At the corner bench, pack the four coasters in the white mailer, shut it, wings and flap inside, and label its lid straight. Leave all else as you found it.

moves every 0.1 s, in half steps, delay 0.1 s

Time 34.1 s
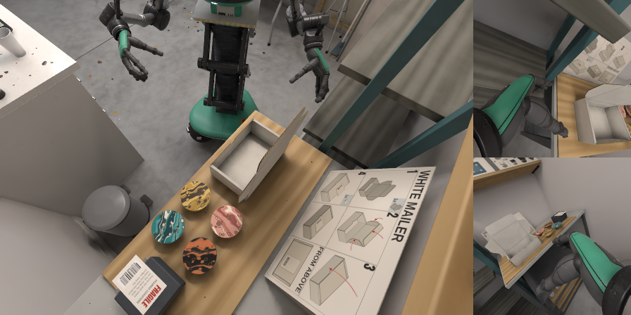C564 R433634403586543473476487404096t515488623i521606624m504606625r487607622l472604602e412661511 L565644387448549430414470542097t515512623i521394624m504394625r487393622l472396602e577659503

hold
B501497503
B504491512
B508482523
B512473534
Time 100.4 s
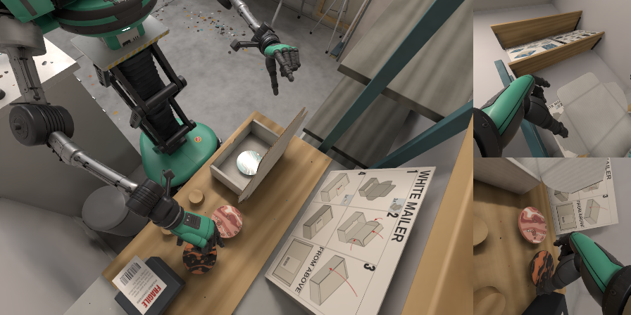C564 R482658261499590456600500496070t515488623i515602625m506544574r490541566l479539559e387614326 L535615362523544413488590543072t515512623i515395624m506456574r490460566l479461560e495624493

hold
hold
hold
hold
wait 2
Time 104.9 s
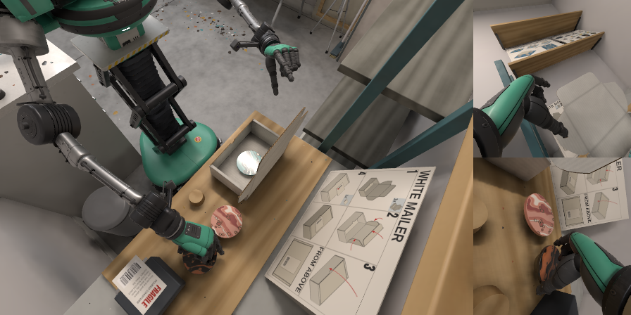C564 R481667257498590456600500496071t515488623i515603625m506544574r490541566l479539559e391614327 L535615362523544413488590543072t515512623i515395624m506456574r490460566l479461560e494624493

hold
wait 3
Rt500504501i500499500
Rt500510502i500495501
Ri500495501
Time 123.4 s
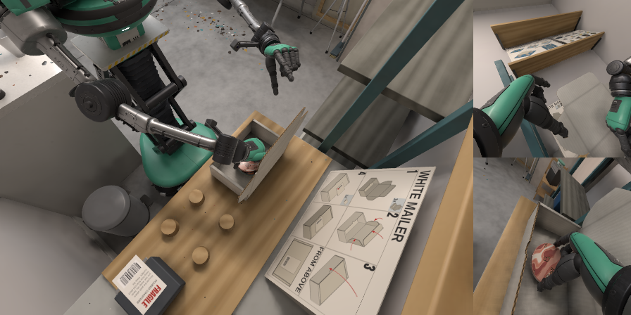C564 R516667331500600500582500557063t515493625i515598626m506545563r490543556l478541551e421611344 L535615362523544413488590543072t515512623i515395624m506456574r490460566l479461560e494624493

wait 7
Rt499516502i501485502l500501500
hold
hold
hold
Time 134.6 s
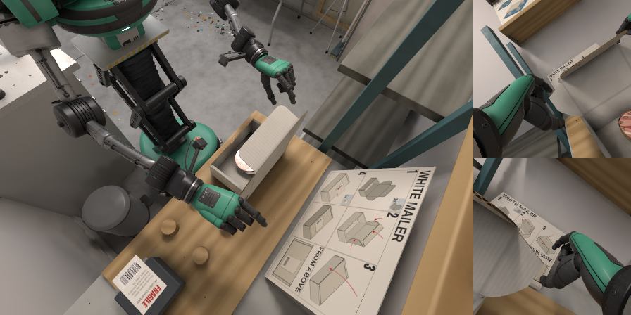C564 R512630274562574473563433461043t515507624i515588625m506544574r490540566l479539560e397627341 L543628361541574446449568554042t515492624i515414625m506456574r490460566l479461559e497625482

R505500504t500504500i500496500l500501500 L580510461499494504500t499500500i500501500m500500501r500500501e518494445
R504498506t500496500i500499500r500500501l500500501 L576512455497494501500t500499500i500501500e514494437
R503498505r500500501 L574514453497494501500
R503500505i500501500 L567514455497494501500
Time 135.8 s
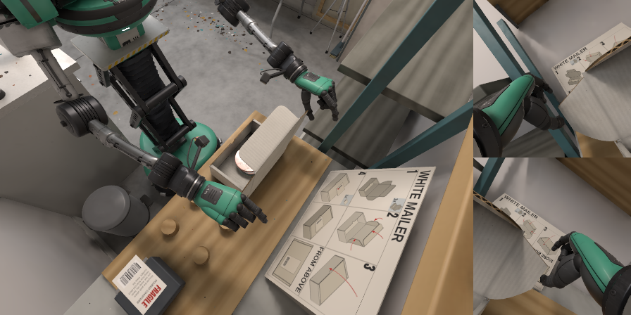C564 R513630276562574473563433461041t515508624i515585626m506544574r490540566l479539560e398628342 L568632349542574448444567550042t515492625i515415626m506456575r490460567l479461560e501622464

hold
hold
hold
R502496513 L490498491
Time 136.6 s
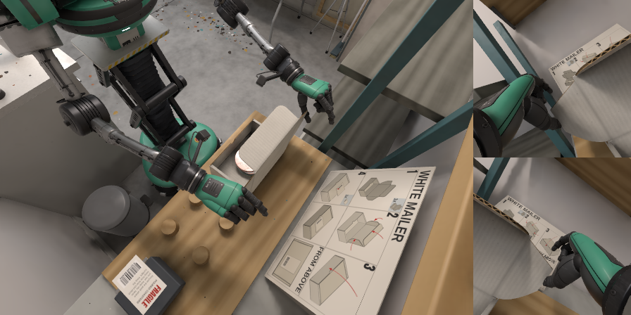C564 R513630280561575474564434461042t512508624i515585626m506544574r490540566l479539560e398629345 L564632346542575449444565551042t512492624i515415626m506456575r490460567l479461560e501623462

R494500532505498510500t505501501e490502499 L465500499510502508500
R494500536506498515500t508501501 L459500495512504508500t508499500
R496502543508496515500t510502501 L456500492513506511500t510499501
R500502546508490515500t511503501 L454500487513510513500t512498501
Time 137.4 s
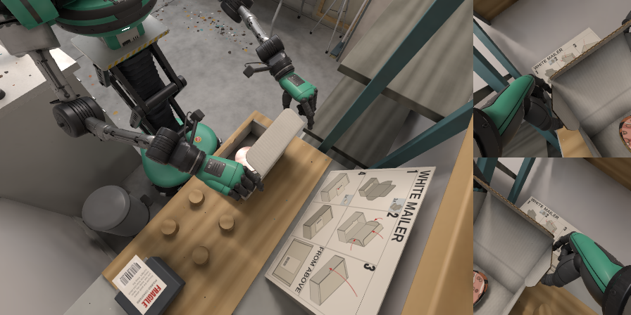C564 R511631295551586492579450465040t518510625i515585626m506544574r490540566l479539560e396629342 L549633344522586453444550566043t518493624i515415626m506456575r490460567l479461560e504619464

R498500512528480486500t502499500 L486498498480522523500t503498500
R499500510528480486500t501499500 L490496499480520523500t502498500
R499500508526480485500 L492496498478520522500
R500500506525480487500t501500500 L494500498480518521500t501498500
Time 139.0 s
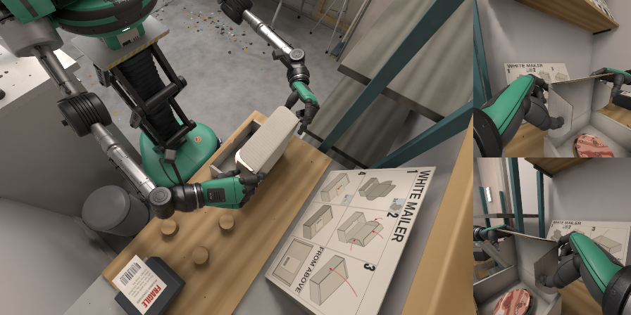C564 R513631302560557557579447470042t515508624i515585626m506544574r490540566l479539560e405620338 L543633341462557427449553568041t515491624i515415626m506456575r490460567l479461560e504619462

Rt501502500
R495498503t500504500i500497500 L496498505t501497500i500503500
R479496506t500510500i500491500 L489496520t500491500i500509500
R465498512t500503500i500498500r500500499l500500499 L479498531t500498500i500502500r500500499
R460506520t501505500i501496500m500500498r500500497l500500498 L470506534t501494500i500505500m500500497r500500497l500500498e496504549
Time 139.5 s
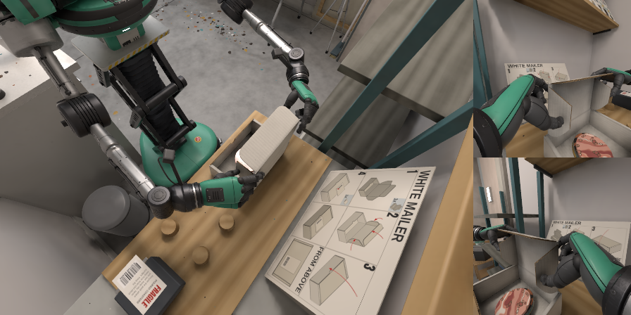C564 R511631302560557557579447470038t515510624i515583626m506544574r490540566l479539560e404622339 L542633342462557427449553568038t514489624i515418626m506456575r490460567l479461560e504619464

R460516527m500500497l501500497 L465514531t501494499i500505499l500500497
R464522526t501505500i500493500m500500497r500500497 L467522525m500500497r500500497
R469530524m500500497r500500497l501501497 L468528521t502494500i501505500m500500497r500500497l500500497
R472534522t501504500m500500497r500500497 L470532520t502495500i501505500m500500497r500500497
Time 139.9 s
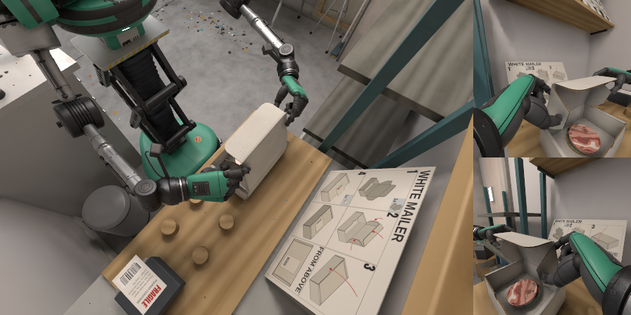C564 R503634307560557556579447470033t514515624i516582626m506544571r490540563l479539557e395629342 L536636349462557427448553568029t514483624i515423625m506456572r490460564l479461557e503621473

R474536521t501504500i500493499m500500497l500500498 L473536518t502495500m500500497l500499498
R477538520t501505500i500493499m500500497r500501498l500501498 L475538517t502495499i500506499m500500497r500499498
R480536515i501493499 L480536515500500500500l500499499
R489522507t502505499i501493499 L489522507l500499499
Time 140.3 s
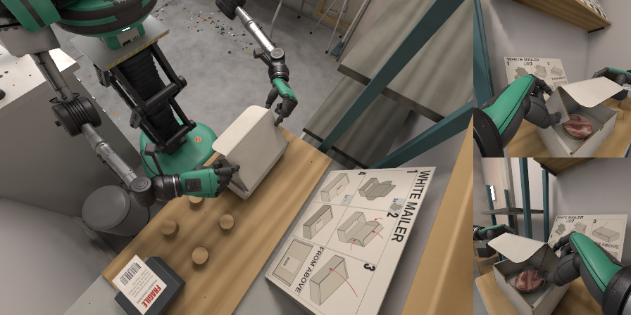C564 R498641311560557556579447470028t514518624i515578625m506544568r490540560l479540555e389634346 L530643353462556427449553568024t514479624i516426625m506456568r490460561l479460555e498625478

Rr499501499 L497508501t501498500r499499499
R502502501t502504500i500494500 Lt501499501i500502500r500499500
Lt501500501i500501501m500500501r500500501l501501501
Rt501504500i500495500 Li499500500m500500502r500500502l501501502
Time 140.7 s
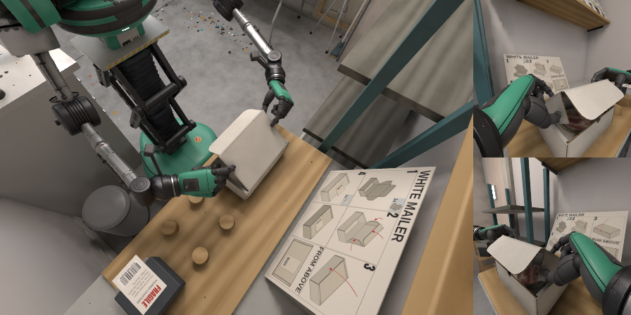C564 R496644312560557557579447470023t514521624i516575625m506544567r490541559l479541554e388635348 L529646354462556427449553568022t514478624i516428625m506456567r490459559l478459554e496627479

R500500500t501503500 Lt501500500i499499500m500500503r500501502
R490492491t501501500i500497500 L500500500502504494500t501501500m500500503r500500502l500500502
R476478471t501498500i499500500m500500503r500500502l501499502 L500498500505512485500t501503500i500497500m500500503r500500502
R463468471493502502500t501494500i499504500m500500506l501498503 L500498500507518477500t501506500i500495500m500501503r500500502l500501503
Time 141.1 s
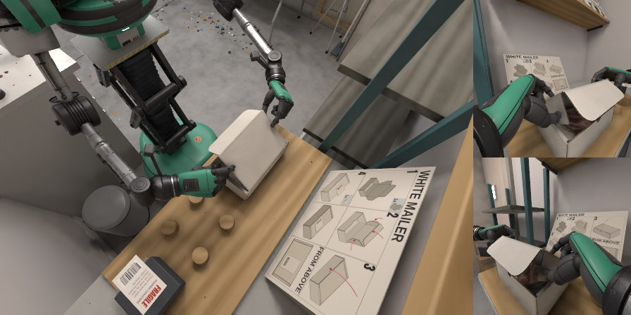C564 R496643312560557557579447470021t514522624i516574625m506544567r490541559l479541554e388635347 L529646354462557428450553568023t514479624i515427625m506456570r490459562l479460556e497626479

R458468495482504505500t500492500i499507500m500500506r500499506l500499502 L501498498509520473500t501506500i500495500m500500504r500500502
R458474524472504510500t500494500m500500505l500500502 L500496500509520473500t501506500r500500502l500501502
R463476543467504510500r500499504l500500502 L501496503508520475500i500498500r500500502l500500501
R466480552467504512500r500500502 L501496503508520475500t500501500l500500501e520478490
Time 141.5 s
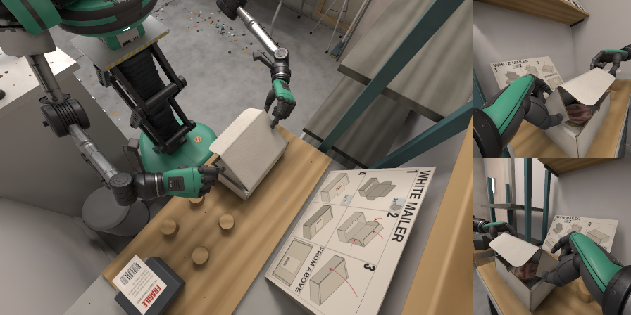C564 R488638310558566548581447475031t515515624i515579625m506544573r490540564l479540556e379635346 L529646354464568436470556577032t515485624i515420625m506457574r490459564l479461559e500623476

R472484554467504512500l500500502 L502498501508520475500r500501501
R480490554465504510500 L500496500508520475500i501502500
R489496553467506504500l500500501 L499498502508520475500i501503500
R496500551472510495500 L497498501507514479500i501504501
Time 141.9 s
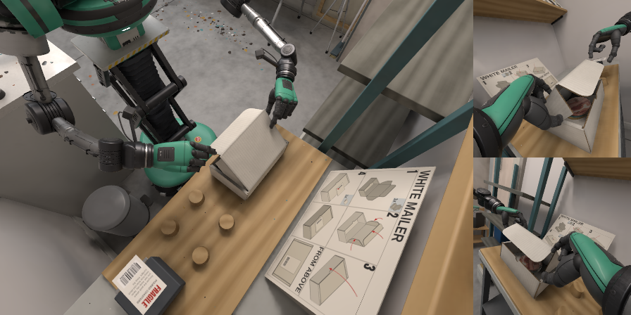C564 R482635320554580527584448485032t515514624i515579625m506544574r490540566l478540559e367637349 L530646355468578446492555583035t515486624i514418625m506456574r490460566l478461560e504619473

R503506549478514482500 L497500501504508489500i501505501
R510512547483516474500 Li502506500
R517516545484518472500 Li502506500
R525520546482518471500
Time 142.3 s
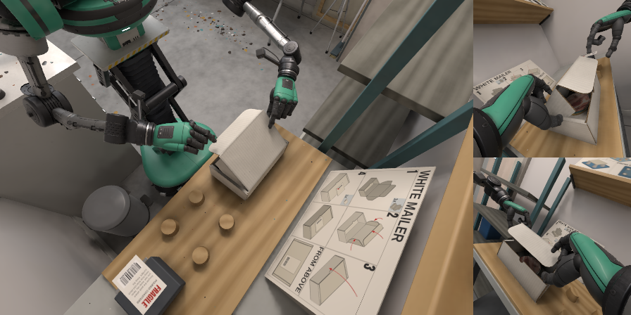C564 R482637330563577508577438487032t515514624i515579625m506544574r490540566l478539559e360641360 L530646355472582450503553585034t515486624i514418626m506456574r490460566l478461560e505618472

R529520547482518471500 Li501506500
R529522547482518471500
R529522547482518471500
R529530535486514479500
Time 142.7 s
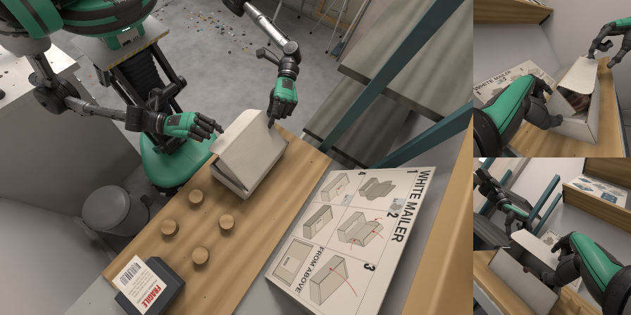C564 R488641339578562490560421487032t515514624i515579625m506544574r490540566l478539559e359645375 L530646355472582450503553585033t515486624i515420626m506456574r490460566l478461560e505618472

R526540511493506489500 L497502501
R522540490 Li501506499
R518532485
R515524486 L497502501
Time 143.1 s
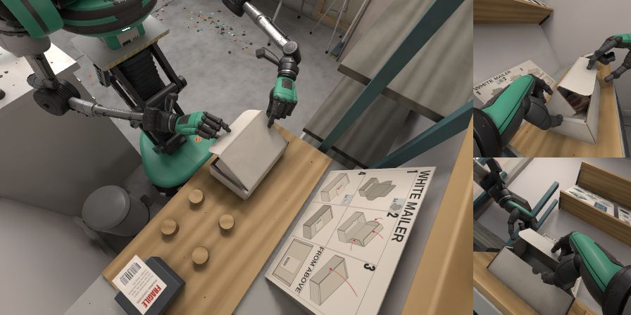C564 R494648342583553481551415489032t515514624i515579625m506544574r490540566l478539559e360644371 L530646355472582450503553585033t515486624i515420626m506456574r490460566l478461560e505618472

R517520487
R516520489i500499500 L497504503i500504500
R514522490 L496508505
R508524494 L494512504
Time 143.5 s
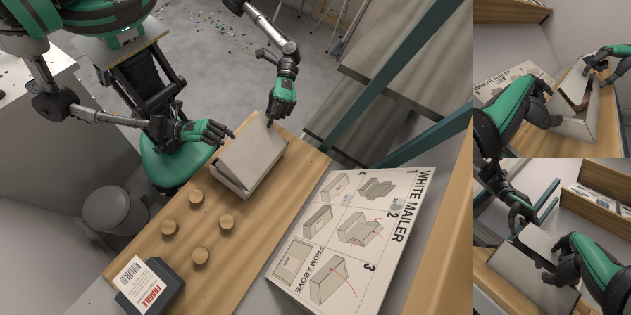C564 R497652339583552481551415489032t515514624i515579625m506544574r490540566l478539559e362643365 L529647356472582450503553585032t515486624i515422625m506456574r490460566l478461560e505618472

R505524497 L494516506
R497528503i500501500 L494518506
R491526508 L494518506i500503500
R491520508 L494514504
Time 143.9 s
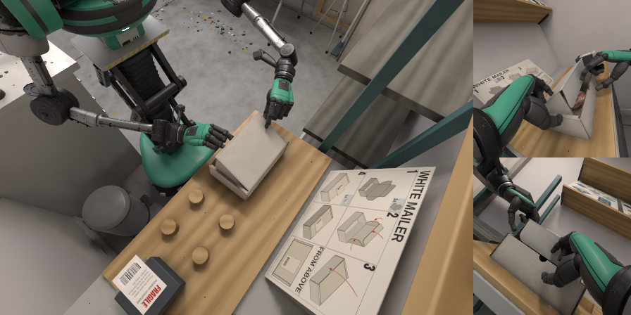C564 R498658339583553481551415488032t515514624i515578625m506544574r490540566l478539559e363642361 L528649357472582450503553585032t515486624i515422625m506456574r490460566l478461560e504619473

R496510505
Ri500502500 L500504500i501503500
hold
L500502500
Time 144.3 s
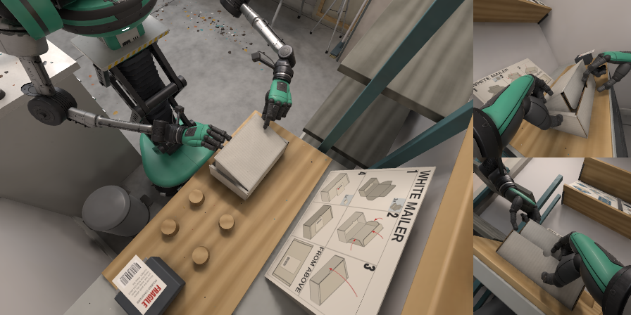C564 R496660340583553481552415488032t515514624i515578625m506544574r490540566l478539559e362642361 L527651357472582450503553585033t515486624i515421625m506456574r490460566l478461560e503620474

hold
R489494503t500506500i500495500 L497510501
R465484512t500511500i500489500 L494524504
R445480501503502499500t500512500 L492534506i500503500
R437478475505502497500t501507499i501493499m500500499r500500499 L492534506
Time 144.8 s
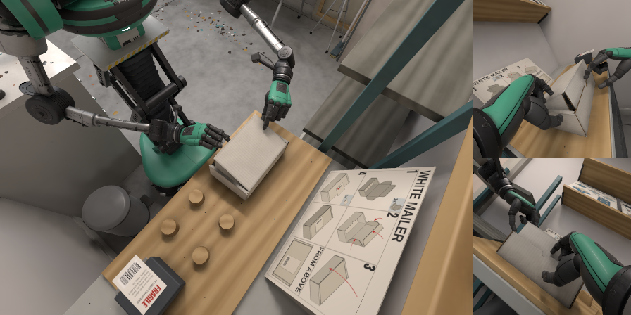C564 R493659341583553481552415488025t515519624i515573625m506544574r490540566l478539559e358642363 L527653358472582450503553585033t515486624i515421625m506456574r490460566l478461560e503621474

R436480445508502496500t501518495i502483495m500500497r500500497l501500498 L495532503
R438484425509504497500t500501500i500499500m499500500r501500500l501500501e447452438 L497528501
R440488415512504496500t500505499i500495499m499500500r500500499l501500500e452446434 L498522499
R440488413512504496500t499493503i498508503m500500502r500500502l500500502e457442438 L498514499
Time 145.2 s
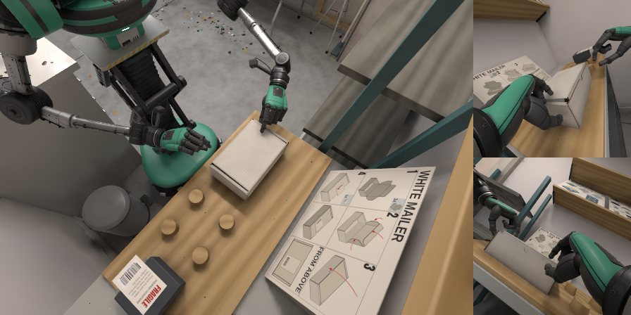C564 R480655331583552481550415483002t516534622i517559623m506543572r490540564l479539558e346635355 L526659359472582450503553585033t515486624i515421626m506456574r490460566l478461560e501623474

R441488416510506495500t500503500i500497500m501500500r499500500l500500499e463440446 L501494498
R441488416510506495500t500496501i499505501m500500501r500500501l500500501e468438451 L503474497
R440488413509504497500 L513454494501500496500i500502499
R440488413511504497500 L523450493502500488500i500498500
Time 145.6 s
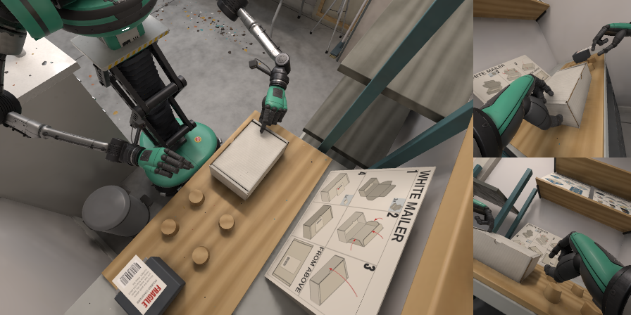C564 R467652313584551483546415474007t515531624i516562625m507543574r490540566l479539559e338622343 L526658358472582450503553585032t515486624i515423626m506456574r490460566l478461560e501623474

R440488415512506496500 L532448492502500482500i500497500e526468498
R441488416510506495500 L535450490502498480500
R441488416509506497500 L530462493503498484500
R440486415509504497500 L514482496501500492500
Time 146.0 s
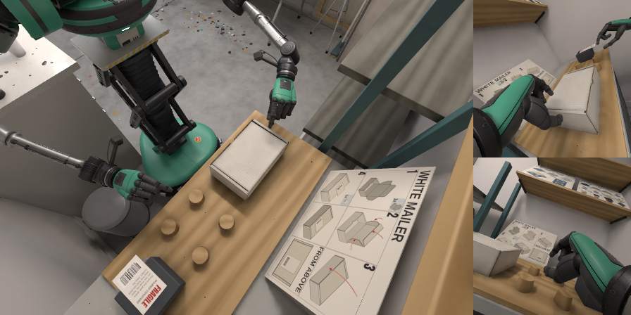C564 R454649294585549484542416466013t515527624i515566625m506544574r490540566l479539560e333609335 L533648357482585451509551586032t515486624i515421625m506456574r490460566l478461560e506617473

R440488415512504496500
R440488413512506496500
R441488416511506497500
R441486416509506497500
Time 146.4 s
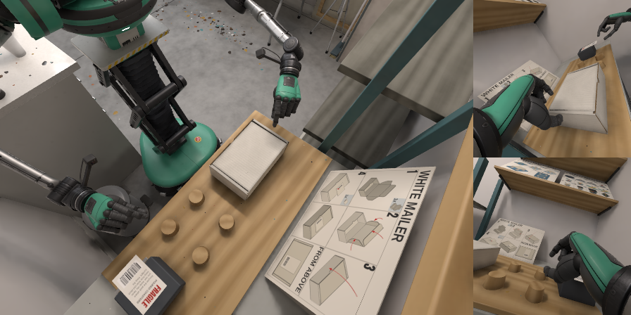C564 R442646276586548485538418458013t515527624i515566625m506544574r490540566l479539560e332601331 L535646356485586452510550586033t515486624i515421625m506456574r490460566l478461560e507616473

R440488415509506497500
R440488413512504496500
R442488414512504496500
R442488414511506497500
